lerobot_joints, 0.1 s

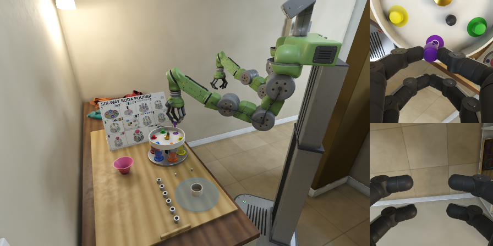R joints 34 14 82 18 118 150 43, 495 -480 193, 0 0 -100, 75 66 0, 34, tips 19 -25 130, 18 25 130, -18 24 130, -18 -25 130. L joints -1 14 78 26 75 -165 -113, 575 193 202, -1 1 -100, 99 -16 -1, 10, tips 18 12 145, 18 -15 145, -18 -6 145, -18 3 145. Torso joints 738. Base. Camera 139 1122 719, 34 -82 -46, -93 -38 -1
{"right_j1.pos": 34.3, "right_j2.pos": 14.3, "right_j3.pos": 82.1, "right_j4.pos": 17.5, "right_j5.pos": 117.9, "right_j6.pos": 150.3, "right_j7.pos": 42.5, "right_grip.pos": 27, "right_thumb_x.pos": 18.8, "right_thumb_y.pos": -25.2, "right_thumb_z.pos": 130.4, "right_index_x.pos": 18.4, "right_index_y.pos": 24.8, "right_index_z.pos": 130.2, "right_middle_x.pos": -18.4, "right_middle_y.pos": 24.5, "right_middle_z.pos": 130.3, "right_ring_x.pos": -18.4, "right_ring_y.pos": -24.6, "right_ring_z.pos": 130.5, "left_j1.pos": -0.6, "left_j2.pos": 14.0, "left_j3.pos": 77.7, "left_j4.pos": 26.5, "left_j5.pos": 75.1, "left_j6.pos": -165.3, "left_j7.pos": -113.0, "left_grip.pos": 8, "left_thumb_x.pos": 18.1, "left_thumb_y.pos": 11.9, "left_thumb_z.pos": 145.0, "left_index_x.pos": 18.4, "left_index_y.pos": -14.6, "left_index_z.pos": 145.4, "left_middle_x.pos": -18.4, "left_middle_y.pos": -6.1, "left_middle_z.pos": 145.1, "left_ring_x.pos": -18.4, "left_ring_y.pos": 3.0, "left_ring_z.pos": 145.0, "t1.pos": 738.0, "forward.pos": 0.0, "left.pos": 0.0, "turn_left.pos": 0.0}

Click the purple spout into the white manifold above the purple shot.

{"right_j1.pos": 34.3, "right_j2.pos": 14.3, "right_j3.pos": 82.2, "right_j4.pos": 17.5, "right_j5.pos": 117.9, "right_j6.pos": 150.3, "right_j7.pos": 42.5, "right_grip.pos": 27, "right_thumb_x.pos": 18.8, "right_thumb_y.pos": -25.8, "right_thumb_z.pos": 130.4, "right_index_x.pos": 18.4, "right_index_y.pos": 25.6, "right_index_z.pos": 130.6, "right_middle_x.pos": -18.4, "right_middle_y.pos": 24.7, "right_middle_z.pos": 130.4, "right_ring_x.pos": -18.4, "right_ring_y.pos": -24.9, "right_ring_z.pos": 130.6, "left_j1.pos": -2.2, "left_j2.pos": 12.8, "left_j3.pos": 70.6, "left_j4.pos": 34.4, "left_j5.pos": 73.5, "left_j6.pos": -163.1, "left_j7.pos": -118.8, "left_grip.pos": 0, "left_thumb_x.pos": 18.2, "left_thumb_y.pos": -17.4, "left_thumb_z.pos": 127.1, "left_index_x.pos": 18.4, "left_index_y.pos": 26.6, "left_index_z.pos": 118.4, "left_middle_x.pos": -18.4, "left_middle_y.pos": 33.5, "left_middle_z.pos": 113.4, "left_ring_x.pos": -18.4, "left_ring_y.pos": -36.5, "left_ring_z.pos": 112.2, "t1.pos": 738.0, "forward.pos": 0.2, "left.pos": 0.0, "turn_left.pos": 0.0}
